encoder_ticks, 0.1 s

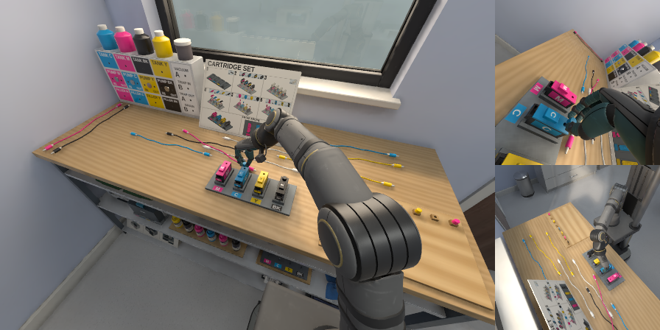R joints -46 25 -15 81 39 52 -60, 441 361 89, 0 0 -100, 25 97 0, 5, tips 13 29 104, 20 47 105, 5 48 105. Torso joints 380. Base. Camera 15 188 553, 65 25 -72, 36 -93 0
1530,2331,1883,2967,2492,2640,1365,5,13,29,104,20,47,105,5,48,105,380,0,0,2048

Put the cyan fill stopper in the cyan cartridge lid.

1530,2331,1883,2967,2492,2640,1365,0,15,41,100,19,40,102,5,42,103,380,0,0,2048
